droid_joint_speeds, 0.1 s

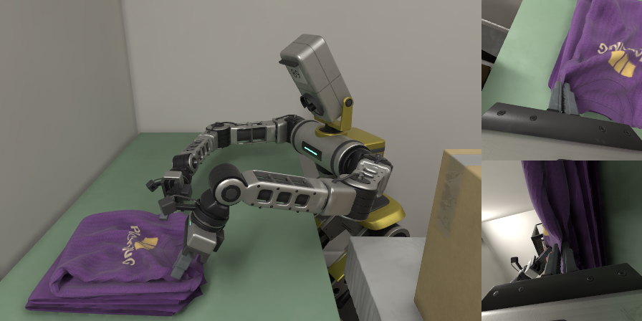R joints 91 10 -89 66 -77 20 -104, 626 140 874, 48 82 -32, -16 -27 -95, 6. L joints 106 44 -90 49 -83 77 -11, 645 374 891, 47 -14 -87, -29 -96 0, 4. Torso joints 174. Base. Camera 749 984 1371, -34 -86 -38, -93 37 -2

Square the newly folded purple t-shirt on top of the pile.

[0.02, -0.04, 0.02, -0.06, 0.02, 0.04, -0.02, 0.83, 0.00, 0.00, 0.00, 0.00, 0.00, 0.00, 0.00, 0.99, 0.000, 0.000, 0.000, 0.00]
